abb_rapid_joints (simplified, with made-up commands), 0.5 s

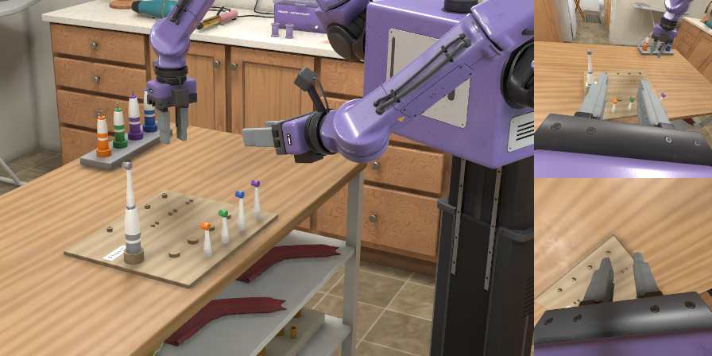R joints 152 12 -37 116 23 -41 -124, 372 -484 133, 0 -1 -100, -100 6 0, 30. L joints 139 23 29 114 87 -45 48, 480 -37 282, 15 -96 -25, -99 -15 -1, 42. Torso joints 785. Base. Camera 1300 1019 742, -57 -73 -37, -79 62 0
T_ROB_R: MoveAbsJ [152.2,12.0,-36.7,115.9,23.3,-40.8,-124.2], v10, fine, tool0;
T_ROB_R: g_MoveTo 30.2;
T_ROB_L: MoveAbsJ [138.7,23.3,29.2,114.5,87.4,-44.7,47.7], v10, fine, tool0;
T_ROB_L: g_MoveTo 42.4;
Set_torso [785.3];
Set_base [0.0,0.0,0.0];

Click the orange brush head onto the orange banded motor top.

T_ROB_R: MoveAbsJ [149.1,1.4,-18.1,118.3,24.3,-37.5,-117.4], v300, fine, tool0;
T_ROB_L: MoveAbsJ [138.7,23.4,29.1,114.5,87.4,-44.7,47.7], v10, fine, tool0;
